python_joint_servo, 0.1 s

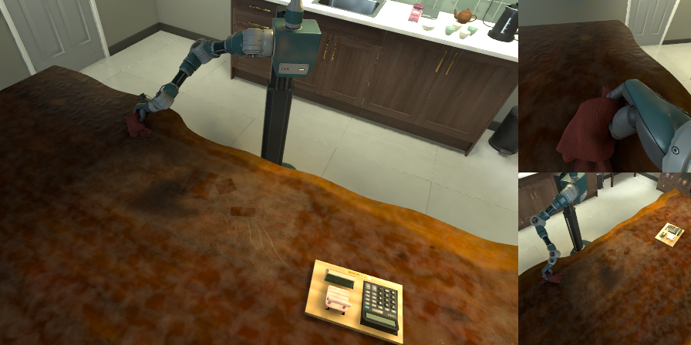R joints -57 44 40 87 8 -60 151, 99 -757 784, 37 -49 -79, -80 -60 0, 1, tips -5 40 118, 24 51 125, 9 62 127, -10 43 56, -22 42 51. Torso joints 713. Base. Camera 1473 -246 1840, -70 8 -71, 4 100 7
arm.servo_j([-0.988, 0.775, 0.698, 1.513, 0.145, -1.052, 2.631])
arm.gripper.move(0.001)
arm.move_thumb(-0.005, 0.040, 0.118)
arm.move_index(0.024, 0.051, 0.125)
arm.move_middle(0.009, 0.062, 0.127)
arm.move_ring(-0.010, 0.043, 0.056)
arm.move_little(-0.022, 0.042, 0.051)
torso.move(0.713)
base.move(0.000, 0.000, 0.000)

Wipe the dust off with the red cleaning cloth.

arm.servo_j([-0.969, 0.728, 0.651, 1.667, 0.058, -1.128, 2.651])
arm.gripper.move(0.000)
arm.move_thumb(0.020, 0.076, 0.100)
arm.move_index(0.017, 0.028, 0.113)
arm.move_middle(0.004, 0.033, 0.111)
arm.move_ring(-0.010, 0.042, 0.056)
arm.move_little(-0.021, 0.041, 0.051)
